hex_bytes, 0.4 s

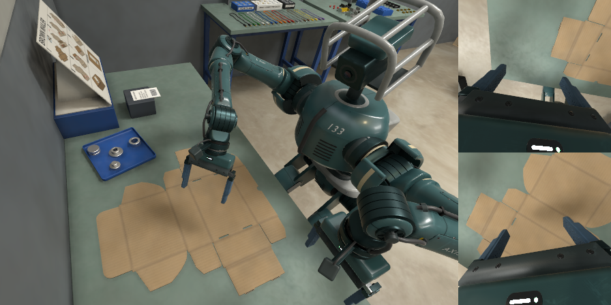R -19 580 422, -17 90 -41, -93 -1 37, 110. L 244 504 192, 0 100 0, -42 0 91, 110. Base. Camera 717, 6 71 70, 100 -9 0

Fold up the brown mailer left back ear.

5EB9567347034FACEE000800800800800800800000800800800
